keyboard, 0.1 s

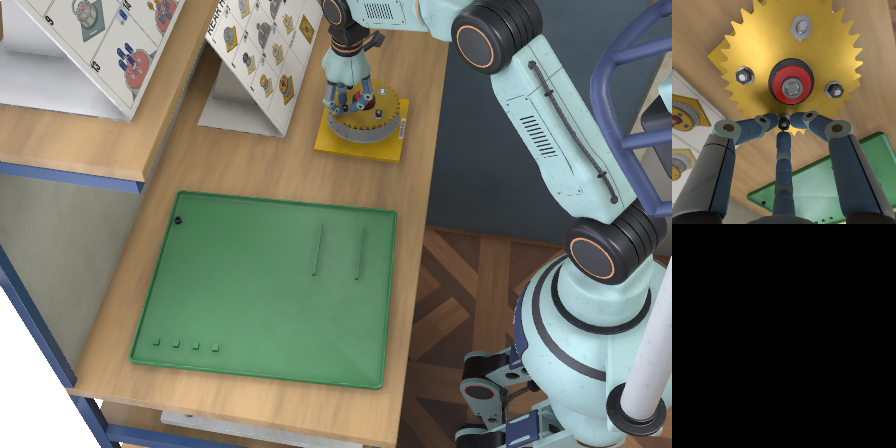R 31 1155 1152, 0 100 0, 27 0 -96, 17, tips 0 -16 146, 14 8 146, -14 8 146. Base. Camera 1255, 1 81 59, 100 -1 0

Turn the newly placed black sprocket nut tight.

> q4
